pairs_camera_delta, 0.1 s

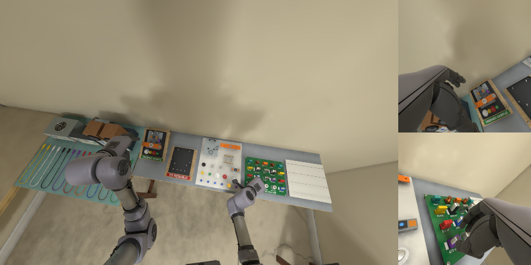R 320 305 806, 15 34 93, 85 -53 6, 24, tips 15 27 124, 22 66 125, 5 66 125, -11 40 66, -27 38 59. L -290 81 578, -7 38 92, -5 92 -38, 96, tips 15 12 123, 26 -105 124, 5 -106 125, -16 -106 122, -40 -102 103. Base. Head -6 64. Camera 930, 0 -43 -90

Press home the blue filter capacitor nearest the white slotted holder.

R: position x=+0 y=-7 z=-15 rotation rx=-0.1 ry=+0.1 rz=+0.0 grip=+1 thumb thumb_x=+0 thumb_y=+0 thumb_z=+0 index index_x=+0 index_y=+1 index_z=+0 middle middle_x=+0 middle_y=+0 middle_z=+0 ring ring_x=+0 ring_y=+0 ring_z=+0 little little_x=+0 little_y=+0 little_z=+1 | L: position x=+0 y=+0 z=+0 thumb thumb_x=+0 thumb_y=+0 thumb_z=+0 little little_x=+0 little_y=+0 little_z=+0 | base forward=+0 left=+0 turn_left=+0.0
